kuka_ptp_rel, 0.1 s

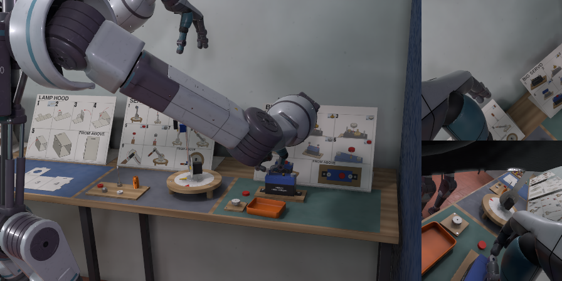R joints 51 39 -36 65 87 -95 -99, 674 -354 86, 0 0 -100, -31 95 0, 3, tips 25 41 133, 27 73 135, 9 56 79. L joints 85 15 -58 109 43 -113 69, 636 -95 514, 0 0 -100, -100 0 0, 119, tips 21 14 152, 30 -130 154, 6 -130 154. Torso joints 553. Base. Camera -726 -1016 704, 80 51 -31, 52 -85 -5

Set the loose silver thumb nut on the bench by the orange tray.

R: PTP_REL {A1 0.01, A2 0.21, A3 0.16, A4 0.53, A5 0.13, A6 -0.24, A7 0.40}
R: GRIP(0.0)
L: PTP_REL {A1 0.01, A2 -0.03, A3 -0.01, A4 0.03, A5 -0.01, A6 -0.05, A7 0.04}
